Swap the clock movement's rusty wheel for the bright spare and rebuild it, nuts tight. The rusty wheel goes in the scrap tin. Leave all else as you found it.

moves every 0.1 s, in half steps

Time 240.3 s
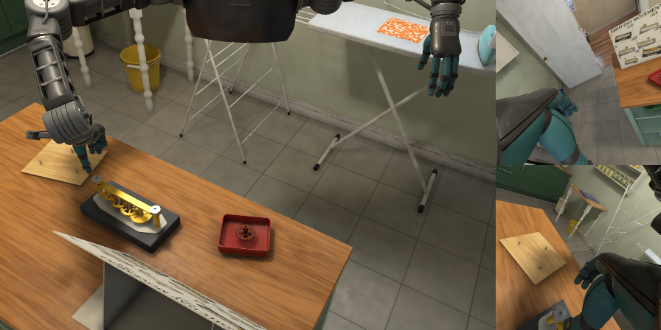C542 R405681455500600500489500599059t515510624i524584625m507584625r490540566e379613509 L611628476500600499504501600096t515512623i521394624m504394625r487393622e633586589

R500470514502416500500e506428499
R500472514500416500500e497450508
R500472514500416500500
R502472514500416500500
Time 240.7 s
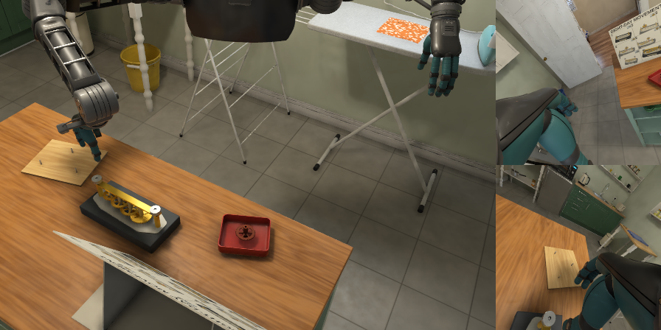C542 R405675458500600500435500576060t515509624i524584625m506584625r490540566e379601510 L611629476500600499504501600096t515512623i521394624m504394625r487393622e633586589

R502472514500416500500
R500472514500414500500
R500472514500414500500
R500472514500416500500
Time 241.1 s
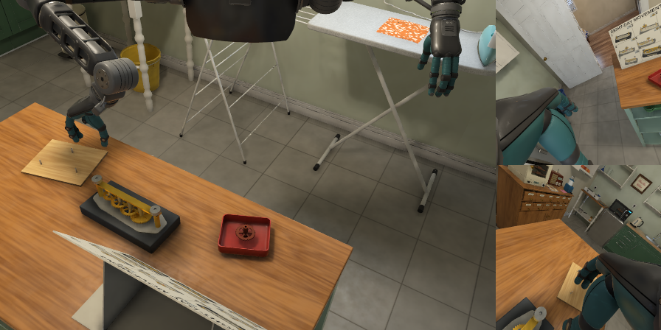C542 R405670461501600500403501524060t515509624i524584625m506584625r490540566e373597518 L611629476500600499504501600096t515512623i521394624m504394625r487393622e633586589

R500472514500416500500
R500472514500416500500
R502472514500416500500
R502472514500418500500
